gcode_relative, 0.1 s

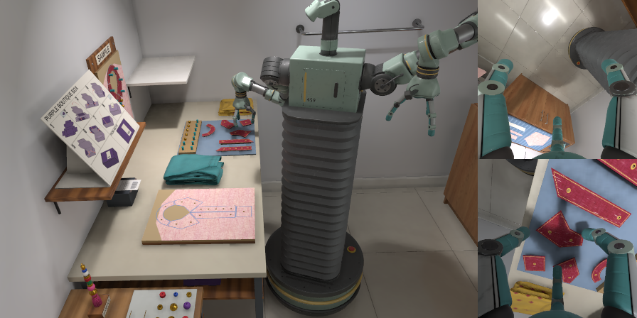R -243 -474 93, 1 0 -100, 23 -97 0, 90, tips 0 -56 147, 44 26 147, -44 26 147. L 307 331 481, 0 0 -100, 0 -100 0, 142, tips 0 82 147, 71 -41 147, -71 -41 147. Base. Camera 1513 193 1073, -78 -31 -55, -34 94 -5

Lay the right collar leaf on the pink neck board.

T1 G91 G1 X-0.7 Y0.1 Z-9.1 A0.0 B0.0 C-1.7 S79.9
T1 M100 (thumb) 0.0 -0.9 0.0
T1 M100 (index) -2.9 -1.9 -0.5
T1 M100 (middle) 2.9 -1.9 -0.5
